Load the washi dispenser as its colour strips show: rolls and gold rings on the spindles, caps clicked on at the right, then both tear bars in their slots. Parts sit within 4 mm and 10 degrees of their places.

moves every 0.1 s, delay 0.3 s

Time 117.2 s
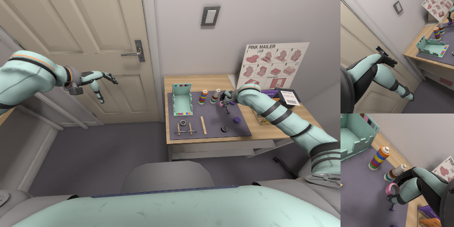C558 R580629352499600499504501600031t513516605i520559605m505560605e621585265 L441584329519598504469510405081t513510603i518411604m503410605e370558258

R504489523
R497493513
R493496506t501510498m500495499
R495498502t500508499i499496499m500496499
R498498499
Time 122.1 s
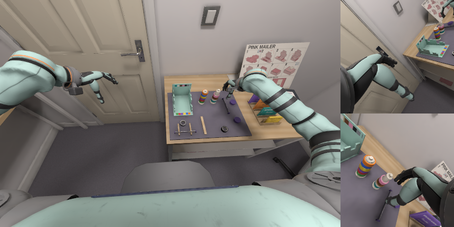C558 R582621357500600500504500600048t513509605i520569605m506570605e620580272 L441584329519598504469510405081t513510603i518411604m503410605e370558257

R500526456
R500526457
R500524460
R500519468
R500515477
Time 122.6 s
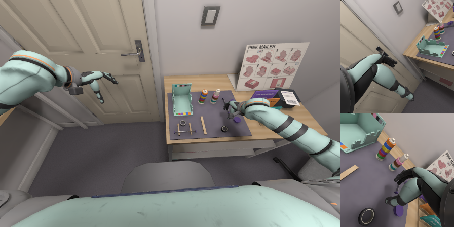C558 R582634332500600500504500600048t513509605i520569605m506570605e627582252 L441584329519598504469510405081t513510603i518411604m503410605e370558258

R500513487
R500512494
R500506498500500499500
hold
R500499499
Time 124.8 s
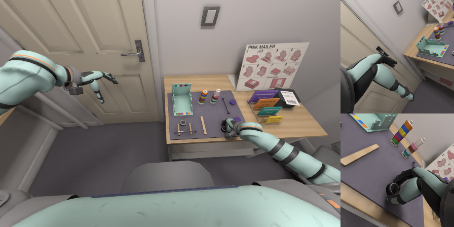C558 R582652319500600500504500600039t513514605i520565605m506565605e624589238 L441584329519598504469510405081t513510603i518411604m503410605e370558258

R500496500t500502500i499500500m500499500
R500491502t500507499i499498500m500498499
R500485506t501511497i499497499m500496498
R501480515t501511497i500495499e505489517
R502476526t501511498i500494499m499493499e504488525
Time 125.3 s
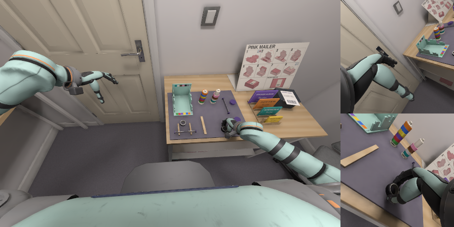C558 R582651319500600500504500600033t513516605i520562605m506562606e625589238 L441584329519598504469510405081t513510603i518411604m503410605e370558258

R503475535500500501500e501491530
R504474540t500510498e498493533
R504474542500500500500t500511498m500494498
R504475542
R504476542
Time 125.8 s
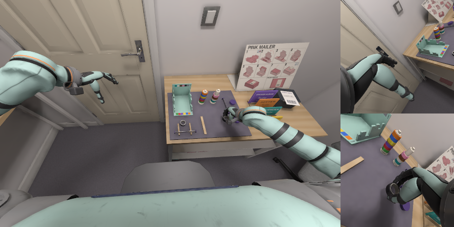C558 R583639333500600500504500600030t513518604i520561605m505561606e626584248 L441584329519598504469509405081t513510603i518411604m503410605e370558258

R505476542
R504476540
R501478537
R498483530
R495488522
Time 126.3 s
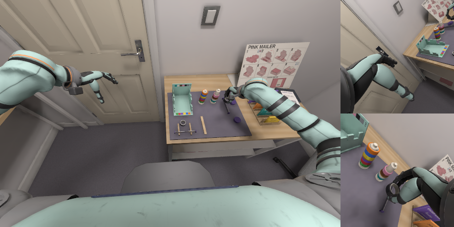C558 R586626357500600499504501600030t513518604i520561605m505561605e622581267 L441583329519598504469510405081t513510603i518411604m503410605e370558258

R492492513
R491496505
R494498501
hold
hold
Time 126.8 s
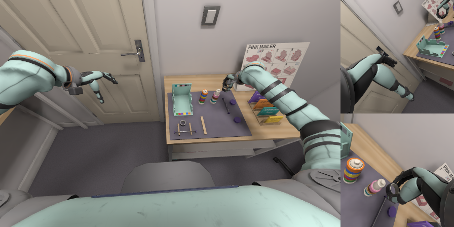C558 R584620370500600499504501600030t513518604i520561605m505561605e616579279 L441583329519598504469510405081t513510603i518411604m503410605e370558257

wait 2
R491500501
R483501502
R485503502
R490506501
R496508500
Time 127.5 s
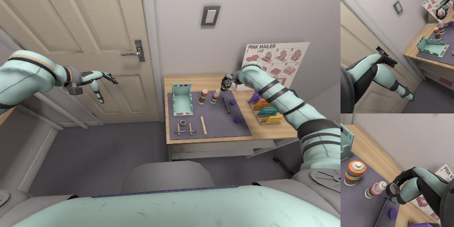C558 R581620371500600500504500600030t513518604i520561605m505561605e614580281 L441583329519598504469510405081t513510603i518411604m503410605e370558258

R499509499501500501500
R501512498
R501515499
R500514499
R499511499
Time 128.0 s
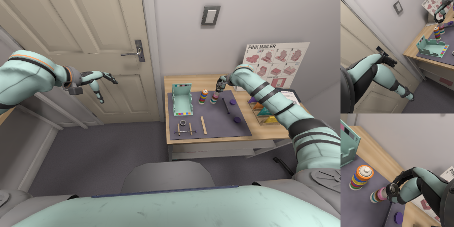C558 R576625371500600500504500600030t513518604i520561605m505561605e611583282 L441583329519598504469510405081t513510603i518411604m503410605e370558257

R500505499
hold
hold
Rt500508499i499496499m500496499
Rt500503500i500499500m500499500
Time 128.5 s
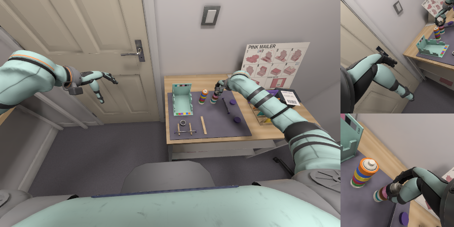C558 R576632371499600500504500600030t513518604i520561605m505561605e610586282 L441583329519598504469510405081t513510603i518411604m503410605e370558257

R500497499t500499500i500501500m500501500
R500496499t500499500i500502500
R500491499t500499500i500502500m500502500
R499485498t500498500i500502500m500502500
R494481496t500494500i500505500m500506500
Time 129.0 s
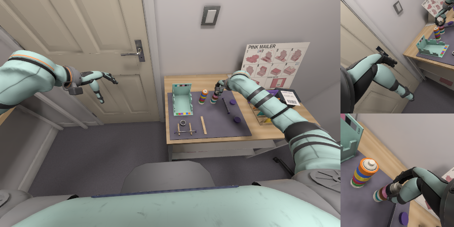C558 R576631371499600500504500600033t513516605i520562605m505562606e610586282 L441583329519598504469510405081t513510603i518411604m503410605e370558257

R488480493t500494500i500507500m500506500
R481478488i500505500
R474478484
R468486478i500501500
R463497473
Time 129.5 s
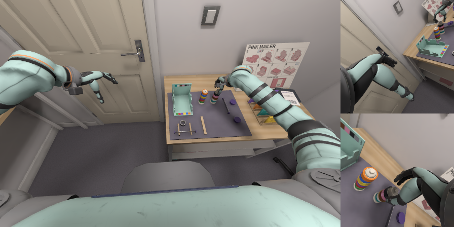C558 R572623369499600501504499600045t512511605i520568605m505568606e611583282 L441583329519598504469510405081t513510603i518411604m503410605e370558257

R461507469
R462514467499500500500
R462518467
R462519468
R463521467
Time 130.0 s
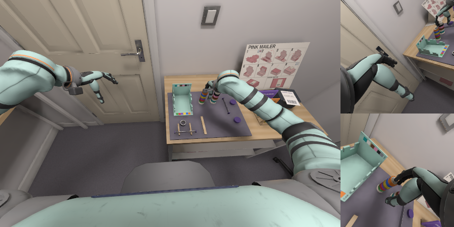C558 R553621356499600501504499600048t513509605i520569605m505569606e608587282 L441583329519598504469510405081t513510603i518411604m503410605e370558257

R464522468
R466524469500499499500
R468524472
R474521477
R482518483e487509495
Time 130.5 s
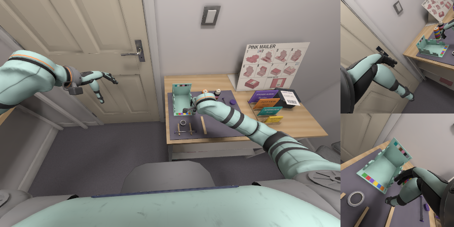C558 R532633338500600500504500600048t513509605i520569605m505569606e598600279 L441583329519598504469510405081t513510603i518411604m503410605e370558258

R491515490
R497512496
R500507498
hold
hold
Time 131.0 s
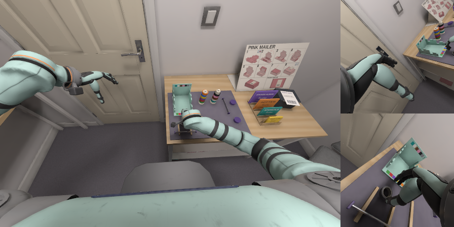C558 R522644330501600500504500600048t513509605i520570605m505569606e589607276 L441584329519598504469510405081t513510603i518411604m503410605e371558258

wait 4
R501498500
hold
hold
R501499499
hold
R501500499
R501506499
R501512499
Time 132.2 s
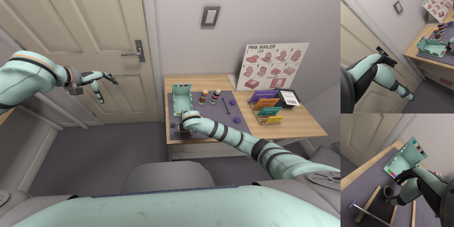C558 R522646329500600500504500600048t513509605i520570605m505569606e589608275 L441584329519598504469510405081t513510603i518411604m503410605e370558258

R501513499499501501500
R500510499
R500505499500500500500
hold
hold
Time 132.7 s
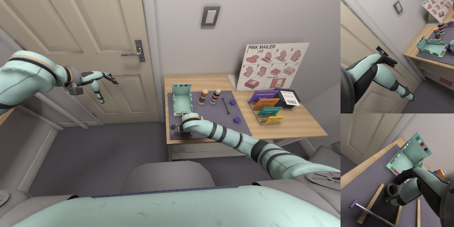C558 R522651329500600499504501600048t513509605i520570605m505569606e589608274 L441584329519598504469510405081t513510603i518411604m503410605e370558258

Rt500503500i500497500m500497500
R501499499t500509500i500492500m500491500
Rt500501500i500497500m500497500
R501498499t500506499i500498500m500497499
Rt500501500i500498500m500497500
R500497499t500504500i500495500m500495500
Rt500504500i500495500m500495500
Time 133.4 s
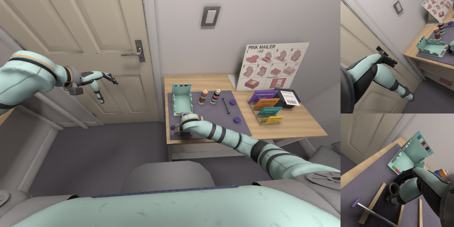C558 R522652329500600500504500600037t513514605i520564605m505564606e589609274 L441584329519598504469510405081t513510603i518411604m503410605e370558258

R501497500t500501500i500499500m500499500
R503492501t500506499i500499499m500498499
R507486502t501510498i499497499m500497498e506494504
R516482508t501511498i499496499m500495498e514489506
R526479515t501511498i499494499m500494498e520485506
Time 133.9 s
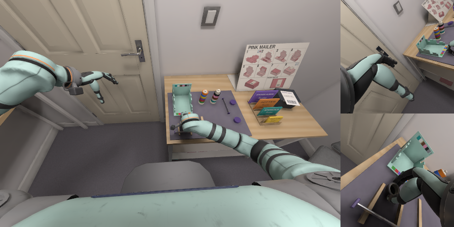C558 R522651329500600499504501600033t513516605i520561606m505561606e589608274 L441584329519598504469510405081t513510603i518411604m503410605e370558258

R533476519e524482506
R537474521e527478506
R538474522e526476505
R538473523e524474504
R537474523e522474503
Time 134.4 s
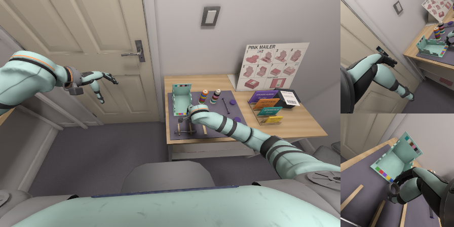C558 R532641336500600500504500600031t513518604i520561605m505561605e597602277 L441584329519598504469510405081t513510603i518411604m503410605e370558258

R538475523e520475503
R538476525
R538478526
R537480528
R538484528
